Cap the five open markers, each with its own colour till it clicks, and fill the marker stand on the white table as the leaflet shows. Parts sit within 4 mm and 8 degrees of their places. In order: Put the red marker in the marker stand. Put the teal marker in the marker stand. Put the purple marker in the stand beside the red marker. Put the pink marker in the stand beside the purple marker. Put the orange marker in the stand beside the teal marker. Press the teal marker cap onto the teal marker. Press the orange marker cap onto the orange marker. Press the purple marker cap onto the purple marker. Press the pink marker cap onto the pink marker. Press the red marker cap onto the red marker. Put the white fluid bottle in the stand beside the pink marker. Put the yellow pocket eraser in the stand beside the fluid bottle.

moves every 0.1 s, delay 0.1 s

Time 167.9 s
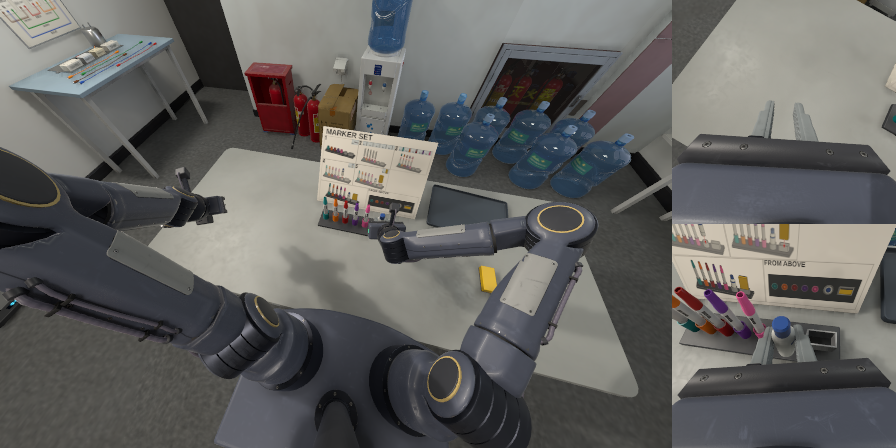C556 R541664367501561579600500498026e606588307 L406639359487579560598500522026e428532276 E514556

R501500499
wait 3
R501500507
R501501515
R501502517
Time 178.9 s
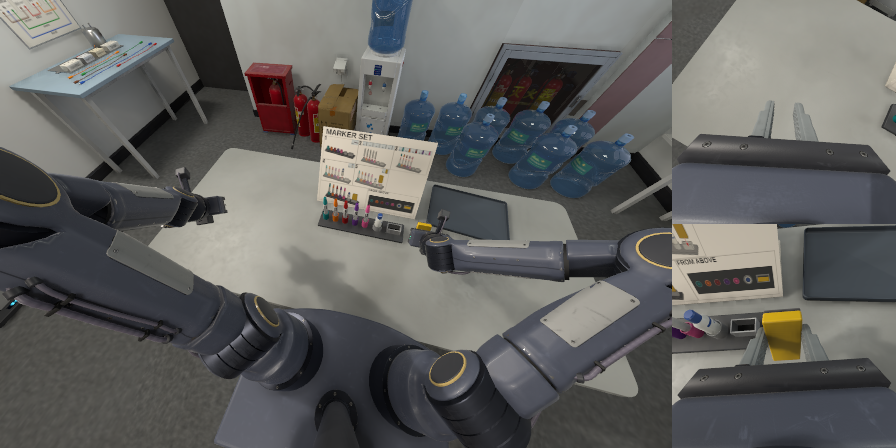C556 R573661354516566573598500478044e620576285 L406639359487579560598500522026e427532276 E514556

R468496512518500496500
R469497511517501496500
R476498508514501496500
R482498506511500497500
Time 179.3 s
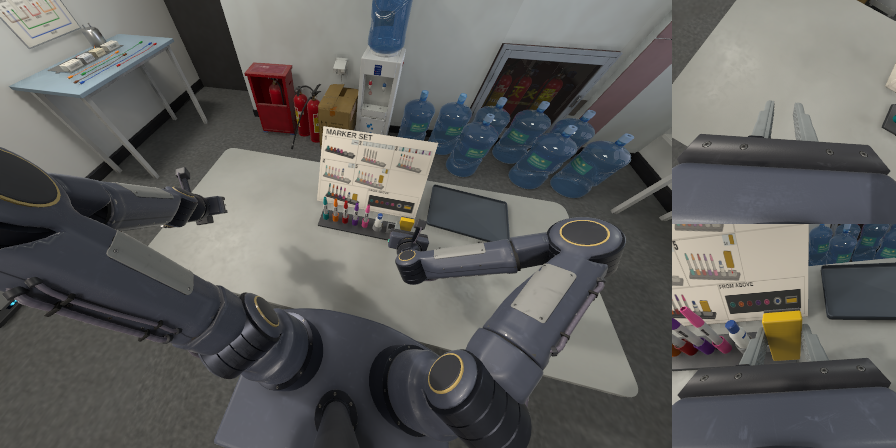C556 R559660360519544588598501478044e613592302 L406639359487579560598500522026e427532276 E514556

R491499503
hold
hold
hold
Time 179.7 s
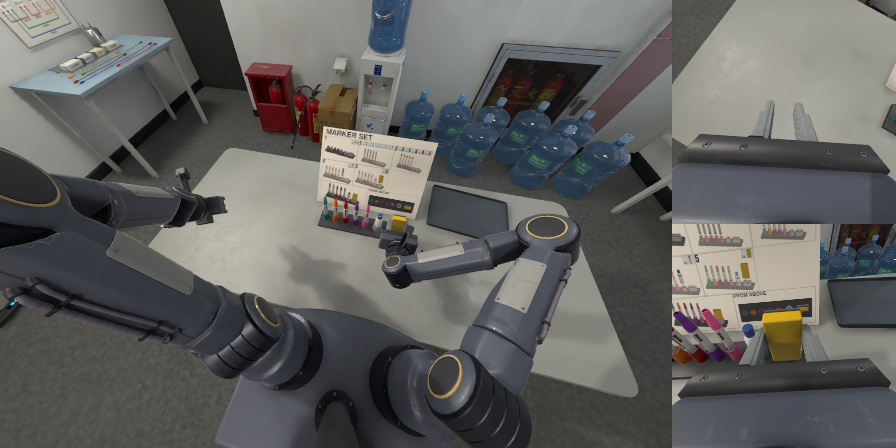C556 R554660361520535591598500478044e608598307 L406639359487579560598500522026e428532276 E514556

hold
R501499499
R502499499
hold
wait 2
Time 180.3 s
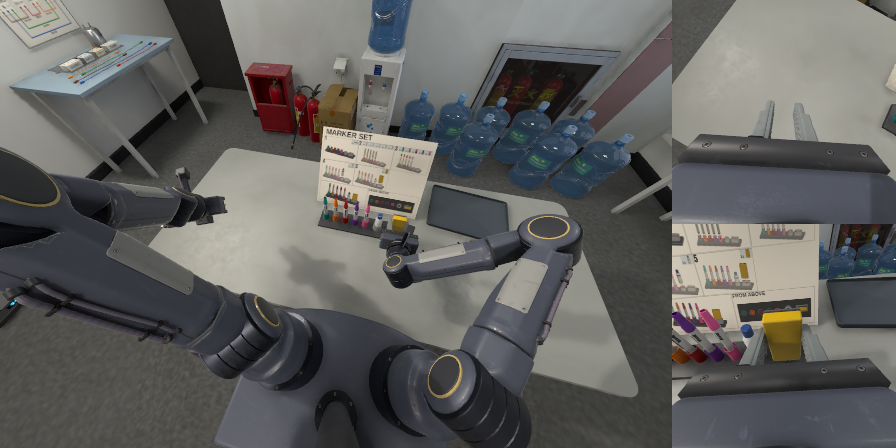C556 R555660361521535591598500478044e609597307 L406639359487579560598500522026e427532276 E514556

R501500506
R503501513
R504502516
R504503513
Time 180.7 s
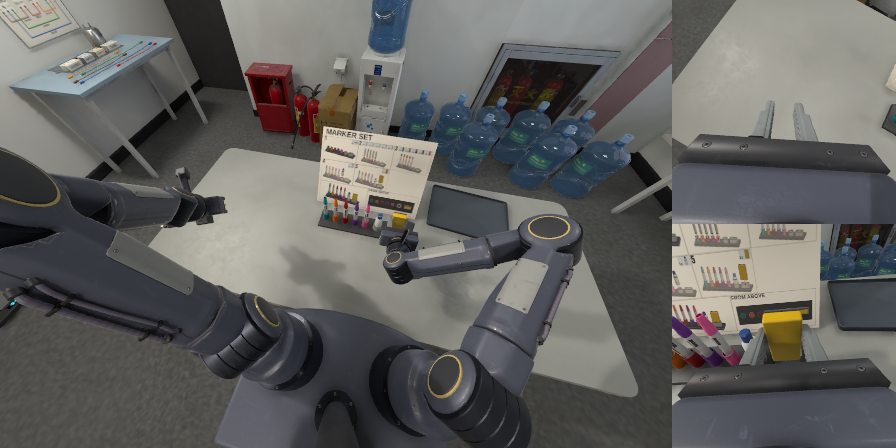C556 R556660365521535591598500478044e609597307 L406639359487579560598500522026e428532276 E514556

R503504509
R501505505
R500506501
R500506499
